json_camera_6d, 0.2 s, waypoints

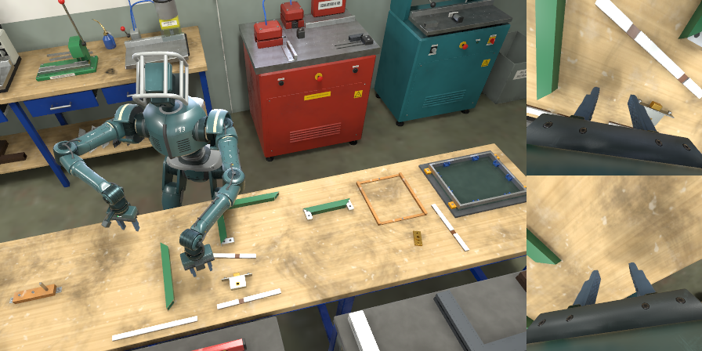R -555 216 1580, 5 69 73, -99 -8 15, 52. L -230 358 1427, 6 68 73, 93 -30 20, 52. Base. Camera 2250, -5 -68 -73
{"right": {"position": [-0.555, 0.216, 1.580], "rotation": [-0.160, 0.724, -0.671, -0.986, -0.081, 0.148], "gripper": 0.052}, "left": {"position": [-0.230, 0.358, 1.427], "rotation": [-0.357, -0.669, 0.652, 0.932, -0.302, 0.200], "gripper": 0.052}, "base": [0.000, 0.000, 0.000]}

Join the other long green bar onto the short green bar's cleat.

{"right": {"position": [-0.554, 0.215, 1.579], "rotation": [-0.160, 0.724, -0.671, -0.986, -0.082, 0.146], "gripper": 0.052}, "left": {"position": [-0.230, 0.358, 1.427], "rotation": [-0.357, -0.668, 0.652, 0.932, -0.301, 0.202], "gripper": 0.052}, "base": [0.005, -0.026, -0.050]}
